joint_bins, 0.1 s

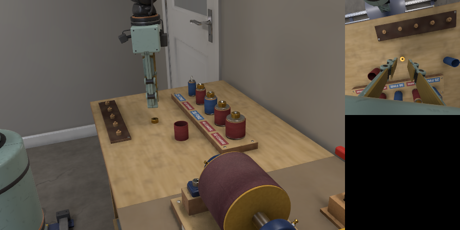R joints 81 23 130 0 27 27, 118 -543 889, 0 0 -100, 95 -31 0, 41. Torso joints 19. Base. Camera -930 -314 1300, 88 -24 -41, -29 -95 -6

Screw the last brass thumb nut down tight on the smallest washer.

128 130 129 128 124 128 59 128 128 128 128
